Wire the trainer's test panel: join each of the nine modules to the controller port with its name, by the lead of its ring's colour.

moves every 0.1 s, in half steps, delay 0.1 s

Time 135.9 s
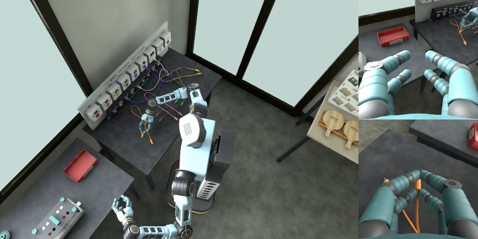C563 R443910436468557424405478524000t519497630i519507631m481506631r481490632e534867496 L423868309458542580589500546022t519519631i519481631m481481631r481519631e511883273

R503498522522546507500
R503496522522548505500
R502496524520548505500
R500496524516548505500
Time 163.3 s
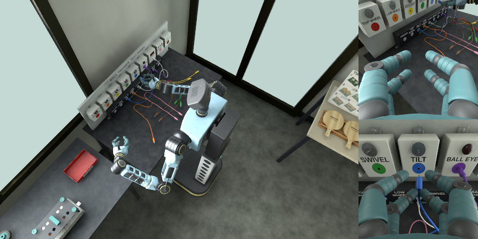C563 R441878528420526554556500583024t519478631i519518631m481509631r481492632e556891511 L415868401491542590600500510022t519519631i519481631m481481631r481519631e484883334

hold
R491500507494498494500
R479500517489498485500
R470498524487496481500
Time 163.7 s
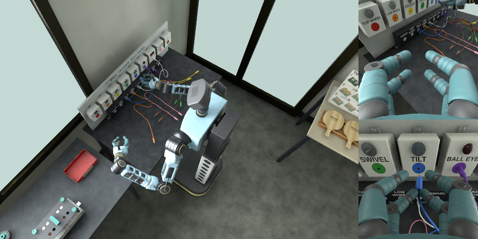C563 R441879529420528554556500583024t519478631i519518631m481509631r481492632e556891511 L415868401491542590600500510022t519519631i519481631m481481631r481519631e484883334

R466498524485496479500
R473498520489496485500
R479498517
R485498513
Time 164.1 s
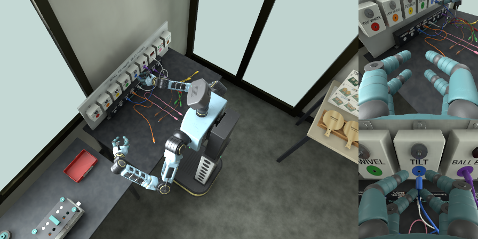C563 R436879532423539550555500584024t519478631i519518631m481509631r481492632e549888513 L415868401491542590600500510022t519519631i519481631m481481631r481519631e484883334

R489498509
R491498507
R493500508e493492508
R493500508
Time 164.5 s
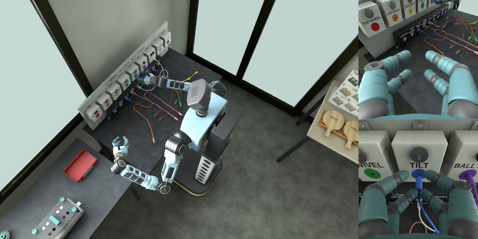C563 R433879534423540550554500584024t519478631i519518631m481509631r481492632e546887514 L415868401491542590600500510022t519519631i519481631m481481631r481519631e484883334

R494500506
hold
R498500504
R498500504
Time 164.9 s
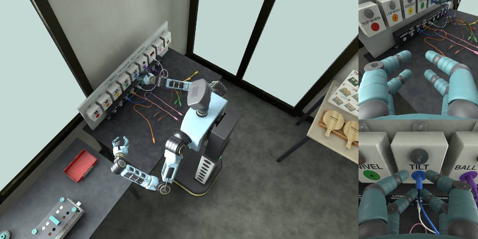C563 R433879534423540550554500584024t519478631i519518631m481509631r481492632e546886514 L415868401491542590600500510022t519519631i519481631m481481631r481519631e484883334

hold
hold
hold
hold
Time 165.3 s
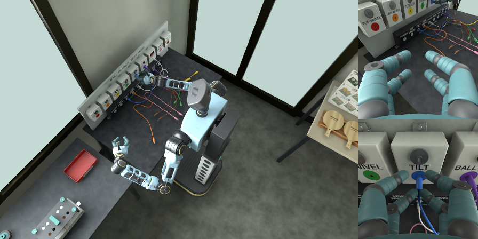C563 R433879534423540550554500584024t519478631i519518631m481509631r481492632e545886515 L415868401491542590600500510022t519519631i519481631m481481631r481519631e484883334

hold
hold
R496500506
R491502509
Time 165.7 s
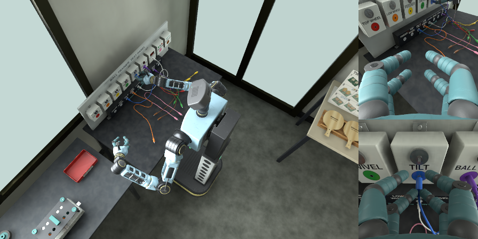C563 R432879534423540550554500584024t519478631i519518631m481509631r481492632e545886514 L415868401491542590600500510022t519519631i519481631m481481631r481519631e484883334

R487502511
R485502513
R483502515
R481504519
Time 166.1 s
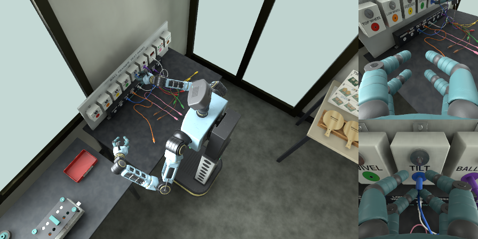C563 R432879535423540549554500584024t519478631i519518631m481509631r481492632e544886514 L415868401491542590600500510022t519519631i519481631m481481631r481519631e484883334

R479506521
R479508521
R483506517i500505501
R485506515
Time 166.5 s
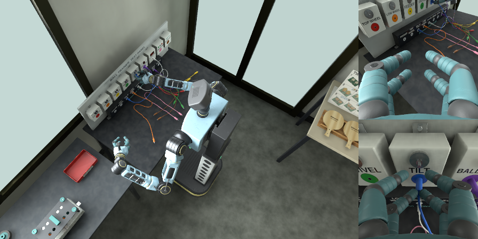C563 R431879536423541549554500584024t519478631i519518631m481509630r481492631e543885514 L416868401491542590600500510022t519519631i519481631m481481631r481519631e484883334

R496502506i500504500m500489496
R508498499m500491497
R510496497r500510496
Rm500490496
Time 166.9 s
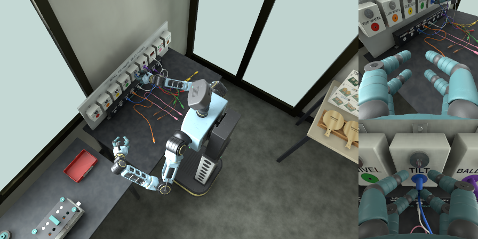C563 R431879535423541549554500584028t519478631i519522631m481510631r481493631e543885514 L415868401491542590600500510022t519519631i519481631m481481631r481519631e484883334

hold
hold
hold
hold
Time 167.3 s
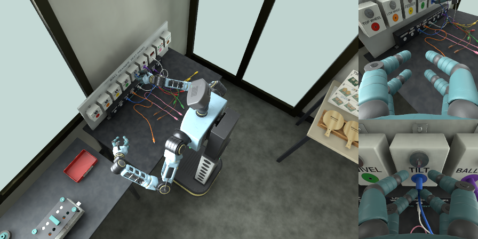C563 R431879535423540550554500584029t519478631i519523631m481510631r481492632e544886514 L415868401491542590600500510022t519519631i519481631m481481631r481519631e484883334

Rt500503500i500496500m500508500r500493499
Rm500512500r500486499
R508498499t500503500i500497500m500513500r500484498
R521492489m500506500r500491500
R536484478m500501500r500499500e520504505
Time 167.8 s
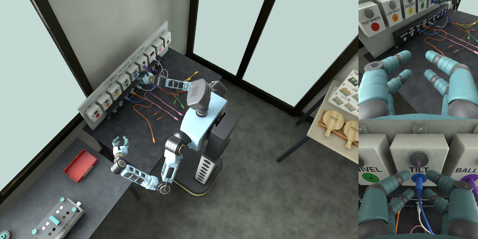C563 R432879535423540550554500584023t519480631i519519631m481519631r481482631e545886514 L415868401491542590600500510022t519519631i519481631m481481631r481519631e484883334

R557472464m500498500e532508506
R569464453e536510506
R573460451
R567464456
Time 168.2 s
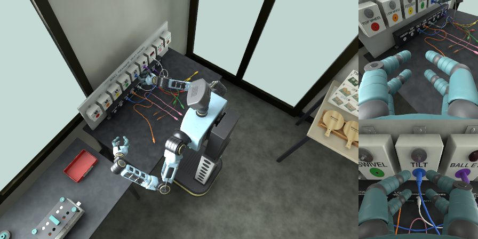C563 R438875531423540550554500584022t519481631i519519631m481520631r481480631e549887515 L415868401491542590600500510022t519519631i519481631m481481631r481519631e484883334

R548474471
R527484484
hold
hold
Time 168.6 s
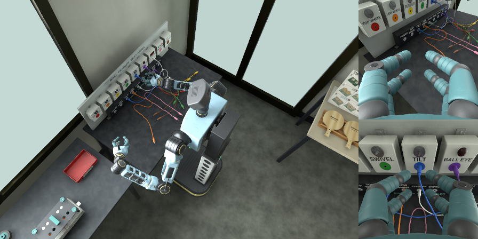C563 R446871525423540550554500584022t519481631i519519631m481519631r481481631e552888515 L415868401491542590600500510022t519519631i519481631m481481631r481519631e484883334

hold
hold
B499497504
B495489516
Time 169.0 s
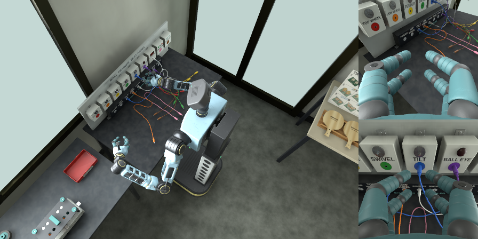C563 R447871525423540550554500584022t519481631i519519631m481519631r481481631e552888515 L415868401491542590600500510022t519519631i519481631m481481631r481519631e484883334

B491477532
R510498503 B487465548
B484456560
B482450568
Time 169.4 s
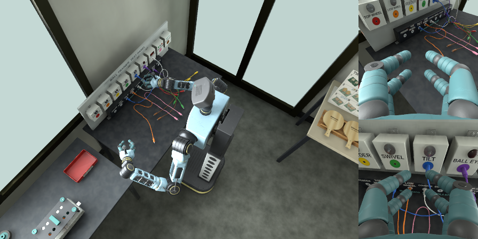C563 R445871520418540541545500589022t519481631i519519631m481519631r481481631e552888520 L427868394482542589598500520022t519519631i519481631m481481631r481519631e498883334

B482449570
B483451568
B484456560
B487465549
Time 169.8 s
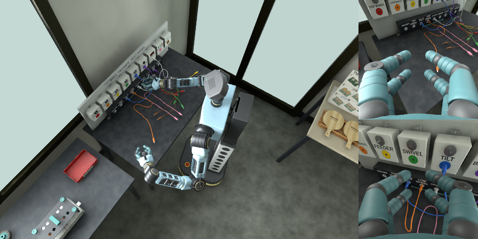C563 R445870511411540524527500596022t519481631i519519631m481519631r481481631e549888532 L452868384465542583592500539022t519519631i519481631m481481631r481519631e533883339

B491476534
B496489516
hold
hold
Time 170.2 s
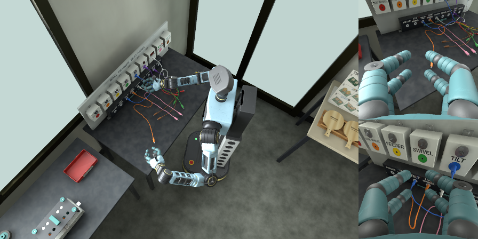C563 R445870508410540517518501598022t519481631i519519631m481519631r481481631e546888538 L463868382458543580588500547022t519519631i519481631m481481631r481519631e551883345

hold
hold
hold
hold
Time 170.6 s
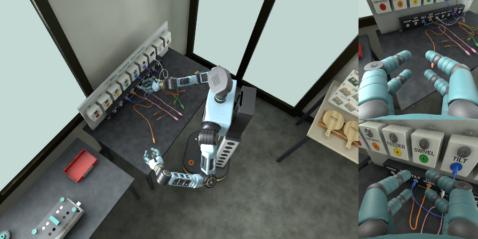C563 R445871507410540517519500598022t519481631i519519631m481519631r481481631e546888538 L462868381458542580589500546022t519519631i519481631m481481631r481519631e551883345

hold
hold
hold
hold
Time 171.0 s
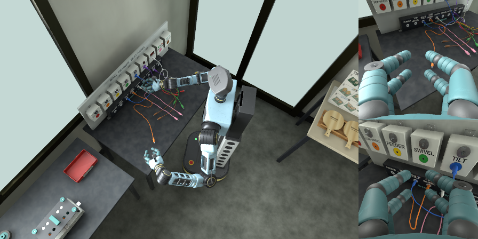C563 R445871507410540517519500598022t519481631i519519631m481519631r481481631e546888538 L462868381458542580589500546022t519519631i519481631m481481631r481519631e551883345

R522500505500490500500
R541500509500480498500
R561502512498468496500
R573502513499460492500
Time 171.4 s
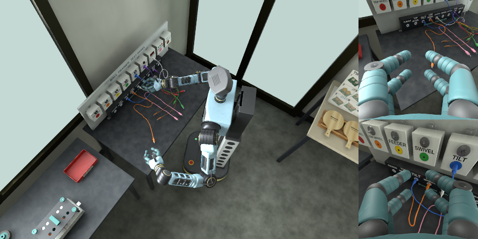C563 R448871508409540512513500599022t519481631i519519631m481519631r481481631e549888540 L462868381458542580589500546022t519519631i519481631m481481631r481519631e551883345

R573506513501454490500e580464586
R571510511501450486500
R566514508503448484500
R562518508503446484500
